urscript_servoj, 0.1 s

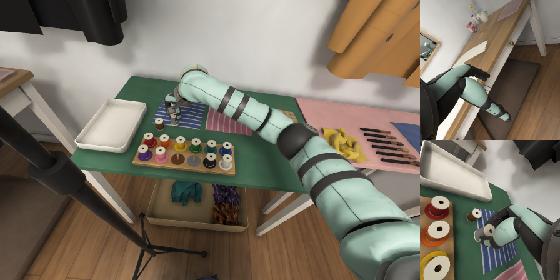R joints 81 41 -47 81 76 -82 52, 690 -93 84, 0 0 -100, 92 38 0, 22, tips 13 21 104, 17 55 105, 3 56 105. L joints 68 131 -66 124 90 -61 93, 432 529 166, 0 -1 -100, -71 -70 0, 81, tips 13 10 103, 18 -89 104, 3 -89 105. Torso joints 112. Base. Head -20 32. Camera 241 -29 486, 59 -29 -75, -32 -94 11
servoj([1.4128, 0.7101, -0.8119, 1.4092, 1.3231, -1.4308, 0.9071]) # right
rq_move(185) # right
set_thumb([0.013, 0.021, 0.104]) # right
set_index([0.017, 0.055, 0.105]) # right
set_middle([0.003, 0.056, 0.105]) # right
servoj([1.1930, 2.2942, -1.1455, 2.1562, 1.5768, -1.0565, 1.6191]) # left
rq_move(0) # left
set_thumb([0.013, 0.010, 0.103]) # left
set_index([0.018, -0.089, 0.104]) # left
set_middle([0.003, -0.089, 0.105]) # left
set_torso([0.112])
set_base([0.000, 0.000, 0.0000])
set_head([-0.3475, 0.5585])

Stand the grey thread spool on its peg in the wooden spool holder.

servoj([1.4003, 0.7760, -0.8028, 1.5518, 1.3672, -1.5061, 1.0050]) # right
rq_move(232) # right
set_thumb([0.013, 0.031, 0.102]) # right
set_index([0.017, 0.049, 0.103]) # right
set_middle([0.004, 0.053, 0.104]) # right
servoj([1.1932, 2.2950, -1.1447, 2.1576, 1.5771, -1.0573, 1.6200]) # left
set_base([0.000, 0.000, 0.0003])
set_head([-0.3464, 0.5604])
